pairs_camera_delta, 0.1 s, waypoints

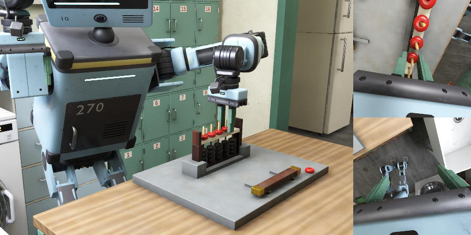R -377 -86 974, -1 96 26, -84 14 -53, 110. L 148 30 1191, -1 97 26, -70 -19 68, 24. Base. Camera 476, 1 -96 -26

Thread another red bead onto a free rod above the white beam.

R: position x=+0 y=+0 z=+0 | L: position x=+0 y=-1 z=+0 rotation rx=+0.6 ry=+0.0 rz=+0.0 grip=+16 | base forward=+0 left=+0 turn_left=+0.0
